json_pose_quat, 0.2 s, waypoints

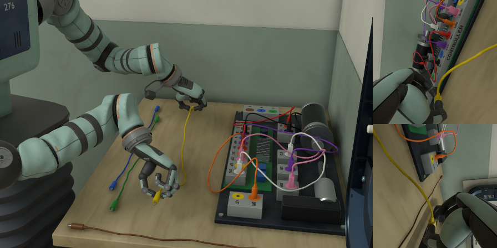R 471 -26 910, 16 -53 -83, 98 20 6, 3, tips 15 27 91, 15 47 92, 5 38 53. L 366 393 936, -11 44 -89, -96 -29 -2, 3, tips 15 -27 91, 15 -47 92, 5 -38 53. Base. Camera 896 -853 1484, -37 84 -40, 91 41 1
{"right": {"position": [0.471, -0.026, 0.910], "rotation": [0.240, 0.614, 0.735, -0.161], "gripper": 0.003, "thumb": [0.015, 0.027, 0.091], "index": [0.015, 0.047, 0.092], "middle": [0.005, 0.038, 0.053]}, "left": {"position": [0.366, 0.393, 0.936], "rotation": [0.149, -0.783, 0.577, 0.181], "gripper": 0.003, "thumb": [0.015, -0.027, 0.091], "index": [0.015, -0.047, 0.092], "middle": [0.005, -0.038, 0.053]}, "base": [0.000, 0.000, 0.000]}

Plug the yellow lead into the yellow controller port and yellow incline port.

{"right": {"position": [0.471, -0.032, 0.930], "rotation": [0.212, 0.638, 0.729, -0.125], "gripper": 0.000, "thumb": [0.017, 0.046, 0.079], "index": [0.019, 0.029, 0.079]}, "left": {"position": [0.380, 0.353, 0.962], "rotation": [0.105, -0.799, 0.579, 0.123], "gripper": 0.001, "thumb": [0.018, -0.046, 0.079], "index": [0.020, -0.029, 0.080], "middle": [0.005, -0.037, 0.053]}}
